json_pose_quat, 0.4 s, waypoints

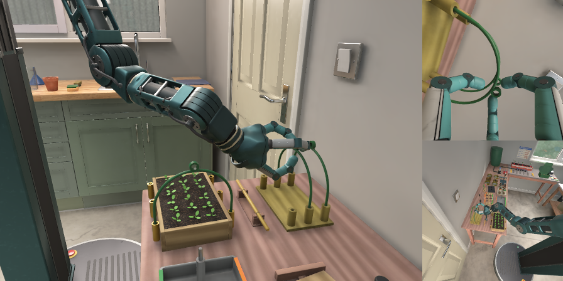R 545 -362 142, 99 -10 -14, 14 -1 99, 32, tips 0 -24 136, 21 12 137, -21 12 136. Camera 184 -836 374, 29 89 -35, 95 -31 0
{"arm": {"position": [0.545, -0.362, 0.142], "rotation": [0.487, 0.558, 0.508, 0.440], "gripper": 0.032, "thumb": [0.000, -0.024, 0.136], "index": [0.021, 0.012, 0.137], "middle": [-0.021, 0.012, 0.136]}}

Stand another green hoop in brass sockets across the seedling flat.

{"arm": {"gripper": 0.020, "thumb": [0.000, -0.018, 0.137], "index": [0.014, 0.008, 0.137], "middle": [-0.016, 0.008, 0.136]}}
